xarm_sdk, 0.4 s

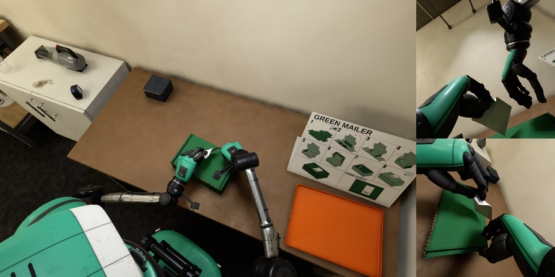R 568 -32 137, 6 -6 -100, 46 89 -2, 21, tips 15 29 124, 21 65 125, 4 65 125, -12 65 122, -28 67 110. L 522 64 183, 90 0 -43, -43 -8 -90, 0, tips 16 -46 122, 24 -54 125, 6 -53 124, -10 -43 56, -22 -42 51. Base. Camera 240 -224 1027, 36 32 -87, 56 -83 -7
right.set_servo_cartesian([568.2, -31.9, 137.3, -178.6, 4.6, 152.5])
right.set_gripper_position(182)
right.move_thumb(15.1, 29.2, 124.4)
right.move_index(21.1, 64.6, 125.2)
right.move_middle(3.9, 64.8, 125.2)
right.move_ring(-12.3, 65.4, 121.5)
right.move_little(-27.8, 67.1, 109.5)
left.set_servo_cartesian([522.3, 63.7, 182.6, -115.3, -4.2, -87.8])
left.set_gripper_position(0)
left.move_thumb(15.9, -46.3, 122.0)
left.move_index(23.7, -54.1, 124.5)
left.move_middle(5.6, -53.1, 124.1)
left.move_ring(-10.2, -42.8, 55.9)
left.move_little(-21.8, -42.1, 51.0)
base.move(0.0, 0.0, 0.0)

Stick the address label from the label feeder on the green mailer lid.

right.set_servo_cartesian([567.9, -30.9, 137.5, -178.6, 4.6, 152.5])
right.set_gripper_position(180)
right.move_thumb(15.3, 29.1, 124.4)
right.move_index(21.1, 64.2, 125.4)
right.move_middle(3.9, 64.7, 125.3)
right.move_ring(-12.4, 65.6, 121.6)
right.move_little(-27.8, 67.0, 109.5)
left.set_servo_cartesian([522.4, 65.7, 182.4, -115.4, -4.3, -88.1])
left.move_thumb(16.8, -55.9, 117.8)
left.move_index(22.0, -46.4, 121.6)
left.move_middle(6.2, -49.9, 122.1)
left.move_ring(-10.3, -43.1, 55.7)
left.move_little(-21.3, -42.1, 50.9)
base.move(-0.1, 0.0, 0.0)
